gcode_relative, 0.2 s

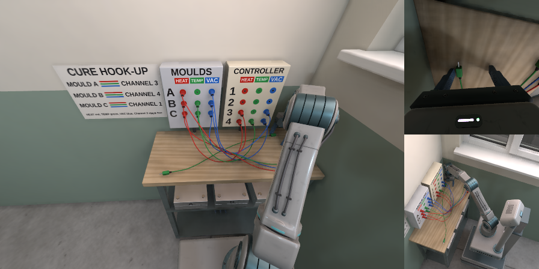R 567 -279 15, -5 19 -98, -97 -24 1, 81. Base. Camera 8 145 539, 76 -4 -65, -6 -100 0

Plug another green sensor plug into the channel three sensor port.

G91 G1 X0.0 Y0.0 Z0.0 A0.0 B0.0 C0.0 S46.9
